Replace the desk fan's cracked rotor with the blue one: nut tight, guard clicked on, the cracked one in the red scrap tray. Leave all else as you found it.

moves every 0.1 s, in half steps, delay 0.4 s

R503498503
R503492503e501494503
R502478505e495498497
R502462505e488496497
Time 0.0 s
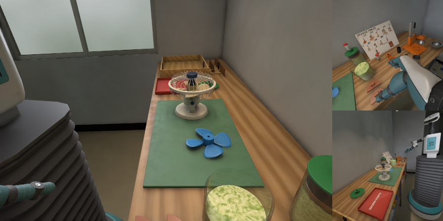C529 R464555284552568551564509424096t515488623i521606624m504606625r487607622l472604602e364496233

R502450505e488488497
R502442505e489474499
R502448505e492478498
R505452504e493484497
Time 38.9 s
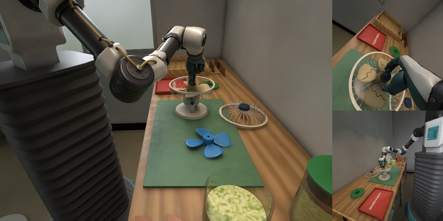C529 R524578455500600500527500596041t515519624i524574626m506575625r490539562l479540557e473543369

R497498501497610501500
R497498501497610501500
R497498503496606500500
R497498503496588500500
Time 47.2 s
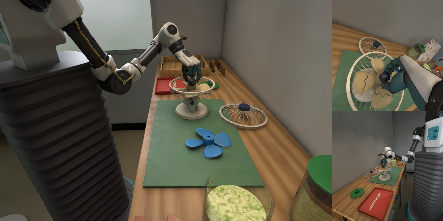C529 R524578455500600500582500443027t515525625i524568626m506565626r490540566l479539559e447562422

R498496499501392498500r500500497
R497496501500390500500i499493498m500495498l501501498
R497496501500394500500t501511498i499492498r500500497l500501498
R497496501502394501500t501512497i499491498m500494498l500500498
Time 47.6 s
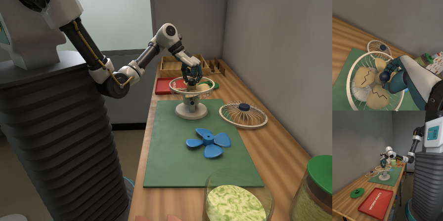C529 R524578455499600500595501470024t515527624i524567626m506565625r490540564l479539557e446564415

R495496502502396501500r500501497l500500498
R495496502501396503500l500501498
R495496502501400503500r500501498
R496496500501404503500
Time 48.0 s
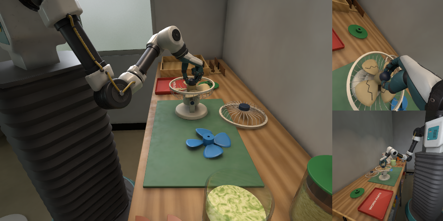C529 R525578455500600499589500546024t515527624i524567625m506565625r490540561l479540554e454562389

R496496500502406501500
R496496498500406500500r500501499l500501499
R496496498499410502500
R496496500499418502500
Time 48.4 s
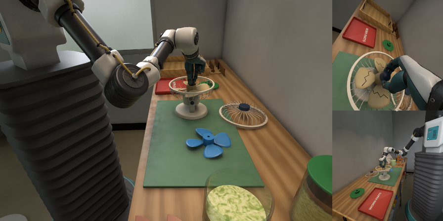C529 R524578455500600499534501594024t515527624i524567626m506565625r490541558l478541552e471545370

R496496500499432502500t503512497r499502499
R495496497499448502500
R495496496499466502500
R495496496497484501500
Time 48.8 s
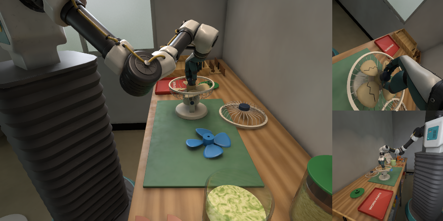C529 R525578455501600500468500595024t514527624i524566626m506565625r490542557l478542551e479541378

hold
hold
R496496498500500500500
hold
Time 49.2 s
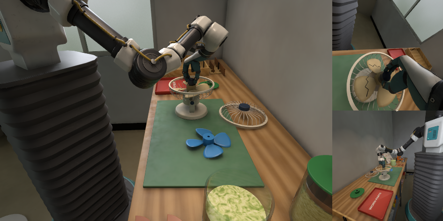C529 R525578456500600501434499575023t515527624i524566626m506564625r490543556l478542551e482542390

R496496498
hold
hold
R495496496497504501500t502507499i499496499m500497499
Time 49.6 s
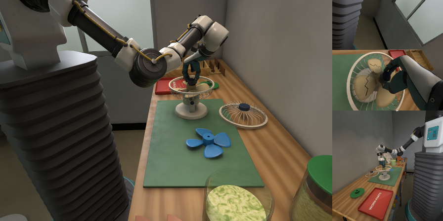C529 R524578456500600501432499573023t515527624i524566626m506564625r490543556l478542551e482542391

R496496494497508501500t500501500i500499500m500499500
R496496494497524501500t500498500i500502500m500502500
R495496496498544499500t501496500i500504500m500504500
R498496495498572499500t501493500i500509500m500509500r500499502l500499501
R498498495498594499500i500507500m500509499r501497503l501497503
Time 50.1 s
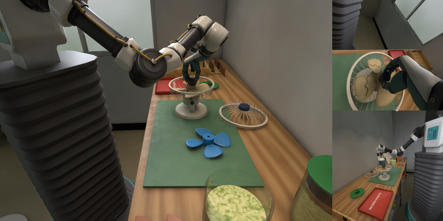C529 R524578456500600501433499574024t515526624i524566626m506564625r490543556l478542551e482542391

R499498497500602500500t500497500r500499505l500499504
R497496501500600500500m500501500r500499503l500499503
R498496504500598500500r500501505l501499505
R498498504500600500500i500499499r500499505
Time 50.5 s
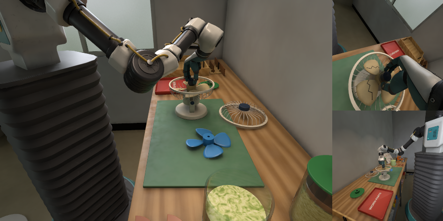C529 R524578455500600500465500594037t515521624i524573626m506572626r490542557l478541551e480542381

R498498504501602498500i500499500l501500504
R499498502501604498500r500500502l500500502
R499498502498606499500r500500501
R499498502498608499500
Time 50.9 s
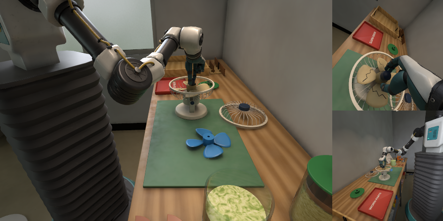C529 R524578455499600500535501594041t515519624i524575626m506575625r490541563l478539557e473543369

R497498501497612501500
R497500501497612501500
R497498503497604501500
R497498503496590500500
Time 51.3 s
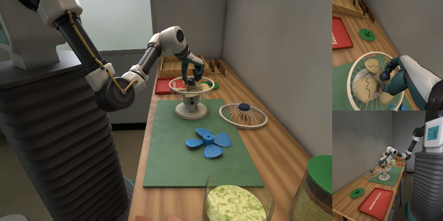C529 R524577455500600501589500545041t515519624i524574626m506575625r490541566l479539560e456560384

R497498501496570500500
R497498501498548499500
R497496501500530500500
hold
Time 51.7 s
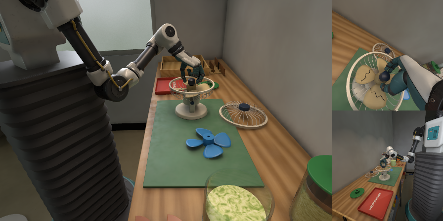C529 R524578455500600501598501478041t515519624i524574626m506575625r490540566l478539560e446564412

hold
hold
Rt500503500i500495500m500496500
Rt500505500i500494500m500495500
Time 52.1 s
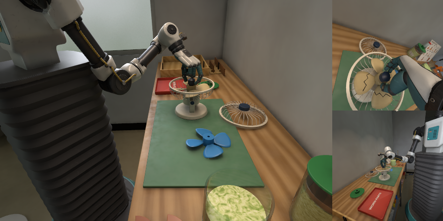C529 R524578455500600501581500442041t515519624i524574626m506575625r490540566l478539560e447562422

Ri500494500m500495500
Rt500504500i500494500m500495500
R498496499500498500500t500504500i500494500m500495500
Rt500504500i500498500m500495500
R496498500500496500500t500499500m500495500
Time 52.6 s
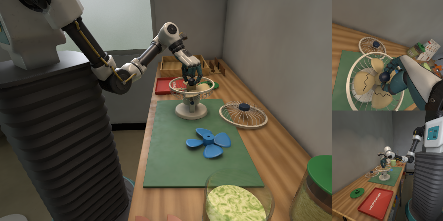C529 R524578455500600500581500442033t515522624i524569626m506571625r490540566l478539560e447562422

R496498500500492500500m500495500
R497498501500478500500t500504499i499495499m500498499
R497498501500458500500t501510498i499492498m500496498r500500498l500500498
R497496501500430500500t501516497i499490497m500495497r500500497l501500497
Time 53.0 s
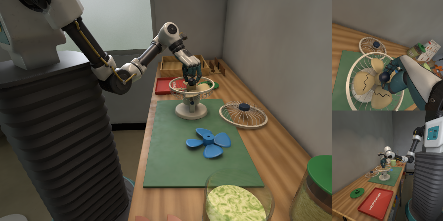C529 R524578455500600500582500443027t515524625i524567626m506565626r490540566l478539560e448562422

R497496501500406500500t501513497
R497496501501392498500t501514497i499490497m500494497r500500497l501501497
R497496501501390498500i498489497r500500497
R496496500500392500500l501501498
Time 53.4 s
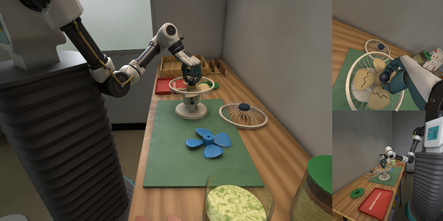C529 R524578455500600500593500462025t515525624i524566626m506563625r490540565l478539559e446563419

R496496500502396501500r500500497l500500498
R496496500501396503500
R494496499501398503500r500501497l500500498
R494496499502400501500
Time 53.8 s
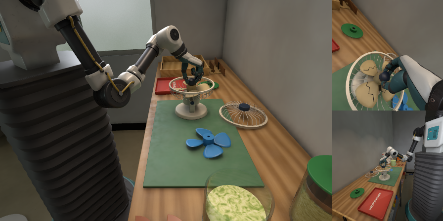C529 R525578455501600499593500537024t515526624i524566626m507563625r490540561l479540555e450564396

R494496499502402501500
R496496498499406502500r500501499l500501499
R496498498499406502500
R496498498499408502500
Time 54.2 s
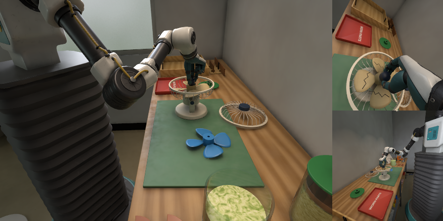C529 R524578455500600499543500590024t514527624i524566626m507564625r490541558l479540553e467549372

R496498498499418502500t504513497r499501499l500501499
R495496497499430502500
R495496496499450502500
R495496496500468500500
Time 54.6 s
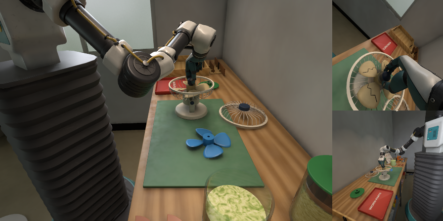C529 R524578456501600500476500597023t513527624i524566626m506564625r490542557l478541552e478541374

R495496496498484499500
hold
hold
R496496498500500500500
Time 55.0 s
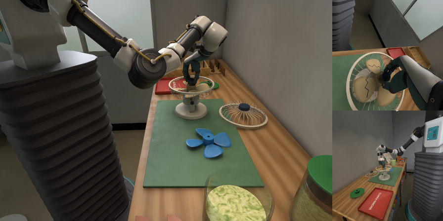C529 R524578456500600501436499577023t514526624i524566626m506564625r490543556l478542551e482542389

hold
R496496498
hold
hold
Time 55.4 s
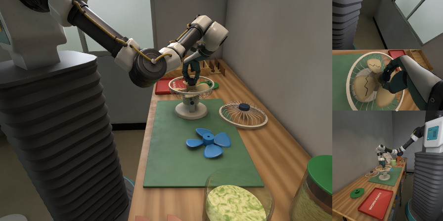C529 R524578456500600501433500574024t514526624i524566626m506563625r490543556l478542551e482542391

R496496494497504501500t502507499i499495499m500497500
R496496494497508501500t500501500i500500501m500499500
R496496494497524501500t500498500i500502500m500502500
R496498494497544501500t501496499i500504499m500504499
R499498493497570501500t501492500i500509499m500509499r500499502l500499501
R498496495498592499500t501494500m500509499r501497503l501497503
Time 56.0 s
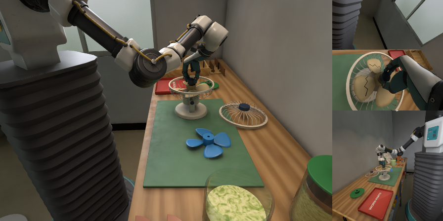C529 R524578456500600501433499574024t514526624i524566626m506564625r490543556l478542551e482542391

R498496499500600500500t501497501i500504500m500508500r500498506l501498505
R497496501502600501500t501500500m500502500r500499504
R498496504501600498500t500501500i500499500r500500503l500500502
R498496504501598498500r500500502l500500502
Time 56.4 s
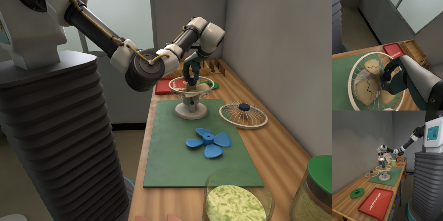C529 R524578455500600500458500591034t514521624i524571626m506570625r490542556l478541551e480542381

R498498504500600500500m500499501r500500502
R499498502500604500500r500500502
R499498502498606499500m500499500r500500502l501500502
R499498502498608499500r500500502
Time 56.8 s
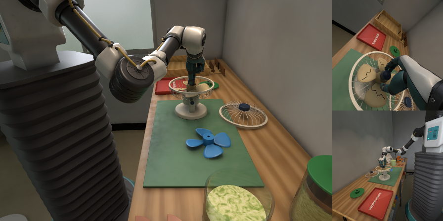C529 R524578455500600500528500596042t515519625i524575626m506576625r490540562l478539556e472543369

R497498503497610501500
R497498501497612501500r500500501l500500501
R497498501496604500500
R497498503496588500500
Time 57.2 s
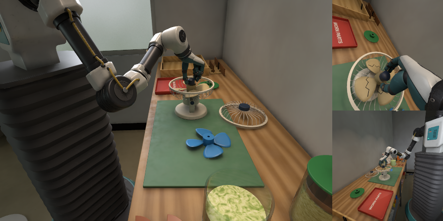C529 R524577455500600501585500553041t515519624i524575626m506575626r490540564l478539558e456560385

R497498503498568499500
R497496501498548499500
R498496499498532499500
hold
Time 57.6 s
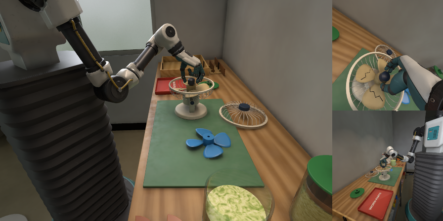C529 R524578455500600501597500477041t515519624i524575626m506574625r490540566l479539559e446564412

R496498500499504502500
hold
R497496501500500500500
Rt500504500i500496500m500497500
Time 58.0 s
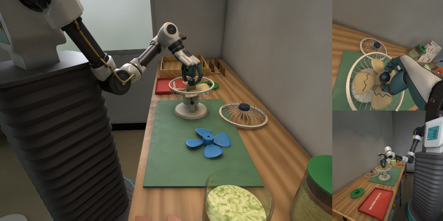C529 R524578455501600500582500443041t515519624i524575626m506574625r490540566l479539559e447562422

Rt500505500i500494500m500495500
R497496501500498500500t500505500i500494500
Rt500505500i500494500m500495500
Rt500505500i500494500m500495500
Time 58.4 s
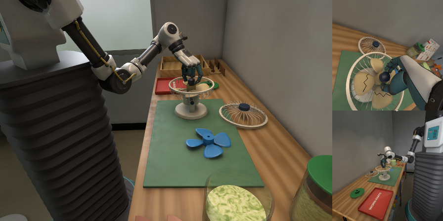C529 R524578455500600500581500441040t515519624i524574626m506574625r490540566l479539559e447562423

R498498499500498500500t500499500i500494500m500495500
Ri500499499m500495500
R498498499500498500500t500505499i499497499m500499500
R496498500500496500500t501512498i499495499m500499499r500500499l500500499
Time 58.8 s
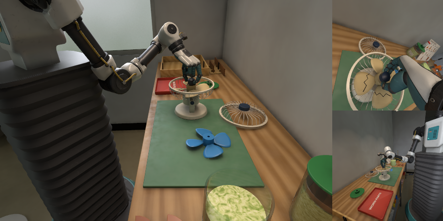C529 R524578455500600500581500442029t515524625i524567626m506568625r490540566l479539559e447562423

R496496500500480500500t501517496i499492498m500497498r500500497l501500497
R497496501500462500500t501517496i499491498m500495498
R498496499500434500500i499490497m500494498r500500497l501501497
R498496499501408498500r500500497l501500497
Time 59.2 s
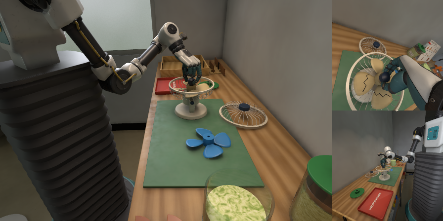C529 R524578455500600500582500443027t515524625i524566626m506565625r490540566l479539559e447562422

R498496499501396498500r500500497l500500498
R498496499500392500500r500500497l500500498
R498496499500394500500
R497496501502396501500r500501497l500501498
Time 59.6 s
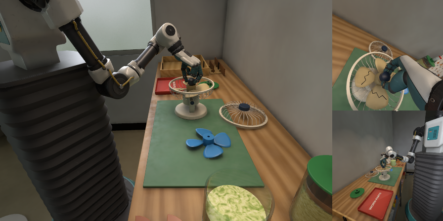C529 R524578455500600500597500476024t515526624i524566626m507565625r490540562l479540556e446564416

R496496500502394501500
R496496500502396501500
R496496500501398503500r499501499l500501499
R496496500501404503500
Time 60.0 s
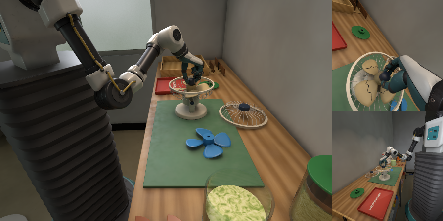C529 R524578455501600499587500550024t516526624i525566626m507565625r490540559l479540553e453562391

R496496498501406503500i498489497m499492497r500501499l500501499
R496496498500406500500
R496496498500406500500
R496496498499414502500r500501499
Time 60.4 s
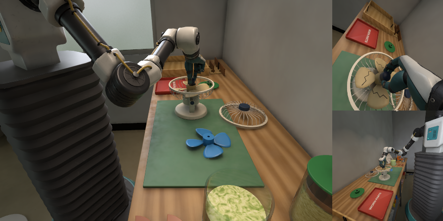C529 R524578456500600499529501596024t515527624i525566626m507566625r490541557l478541552e470546370

R496496498499426502500
R495496497499446502500
R495496497499464502500
R495496496499482502500
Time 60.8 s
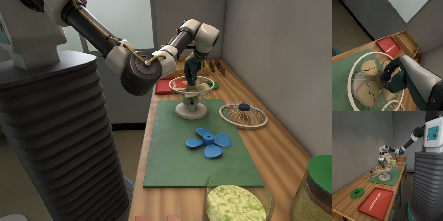C529 R524578456501600500464500593024t514527624i524566626m506566625r490542556l478542551e479541377

hold
hold
R496496498500500500500
hold
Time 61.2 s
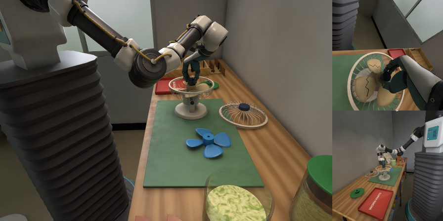C529 R524578456500600500435500576024t514527624i524565626m506566625r490542556l478542551e482542390

hold
hold
R496496498498504499500t503512497i499492498m500494498
R497496497498508499500t501505499i499497499m500497499
R497496497498522499500t500499500i500501500m500501500
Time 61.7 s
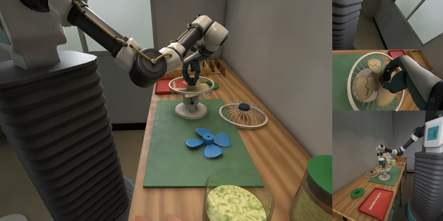C529 R524578456500600501432499574024t514527624i524566626m506566625r490542556l478542551e482542391

R497496497497542501500t500497500i500503500m500503500
R497496497500572500500t501496500i500504500m500504500
R499496497500594500500t501493500i500509500m500507500r500500503l500499503
R498496499500602500500t501495500i499508499m500507500r500499504
R497496503500600500500i499505499m501504500r500498507l501498506
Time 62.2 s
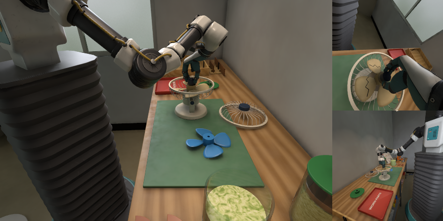C529 R524578456500600500438500578026t513526624i524567626m506567625r490542556l478542551e482542389

R496496505501598498500i499500500m501500500
R496496505501598498500i500498500r500500504l500500503
R497496505501600498500m500499500r500500502l500500502
R498498504501604498500r500500502
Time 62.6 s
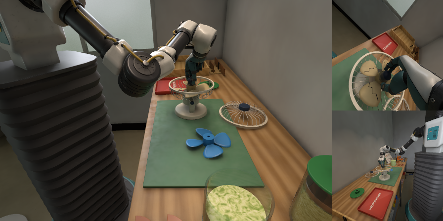C529 R524578455500600499492501600040t514520624i524575626m506574625r490542558l478541553e477541372

R499498502501606498500
R497498501498610499500r500500501l500500501
R497496503498612499500
R496496505498612499500
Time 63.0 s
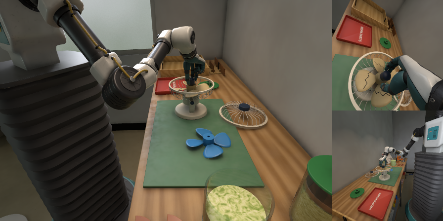C529 R524577455499600500559501581041t514519624i524575625m507575625r490541564l478540558e465551374

R497498503498604499500
R498498504498590499500
R499496502498570499500
R497496501497550501500
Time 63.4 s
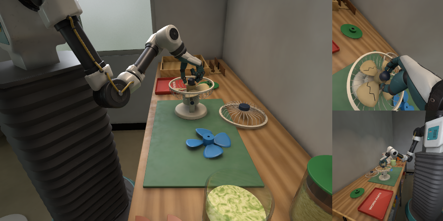C529 R524577455500600501597500526041t514519624i524574625m506575625r490541565l478539559e449564400

R496496500497530501500
R497496501500514500500
hold
hold
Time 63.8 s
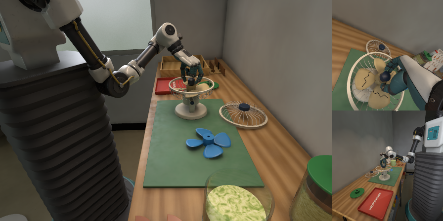C529 R524577456500600501588500453041t514519624i524574625m506575625r490541566l478539559e446563420

Rt501504500i500497500m500496500
Rt501505500i500496500m500495500
R497496501500498500500i500496500m500495500
Rt500504500i500496500m500495500
